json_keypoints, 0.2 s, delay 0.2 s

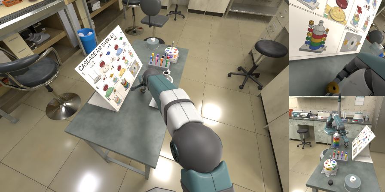R 135 738 817, 0 0 -100, 12 99 0, 10, tips 16 29 124, 15 65 125, 7 44 68. Base. Head 70 52. Camera -34 244 1422, 21 58 -79, 94 -34 0
{"arm": {"points": [135.1, 737.9, 936.8, 133.6, 723.2, 816.8, 137.2, 753.2, 816.9], "thumb": [15.7, 28.9, 123.9], "index": [15.5, 64.7, 124.8], "middle": [6.7, 43.5, 67.9]}, "base": [0.0, 0.0, 0.000], "head": [1.221, 0.907]}

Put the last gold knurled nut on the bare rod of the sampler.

{"arm": {"points": [134.9, 738.0, 981.0, 134.1, 728.4, 861.0, 136.4, 748.3, 861.0], "thumb": [16.5, 43.4, 119.7], "index": [17.5, 50.7, 120.5], "middle": [6.7, 44.1, 64.0]}, "base": [0.4, 0.0, 0.000]}
